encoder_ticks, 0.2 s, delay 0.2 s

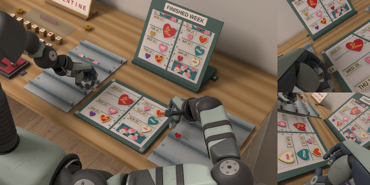R joints 126 66 53 111 36 -18 -60, 482 -211 31, -15 35 -93, 86 50 5, 14, tips 14 20 90, 14 58 91, 5 37 62, -8 34 55. L joints 128 38 52 122 34 12 -11, 488 72 31, -5 -37 -93, -99 14 -1, 3, tips 14 -26 90, 15 -47 92, 5 -36 58, -8 -35 51. Torso joints 549. Base. Camera -338 -545 1011, 63 34 -70, 47 -88 0
3482,2800,2647,3309,2453,1840,1365,14,14,20,90,14,58,91,5,37,62,-8,34,55,3507,2482,2642,3436,2440,2187,1925,3,14,-26,90,15,-47,92,5,-36,58,-8,-35,51,549,0,0,2048

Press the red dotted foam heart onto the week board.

3551,2886,2616,3326,2548,1783,1291,13,14,21,91,14,57,92,6,37,63,-8,33,55,3447,2348,2665,3336,2424,2204,1974,0,14,-28,90,16,-45,91,5,-36,58,-8,-35,51,549,0,0,2048
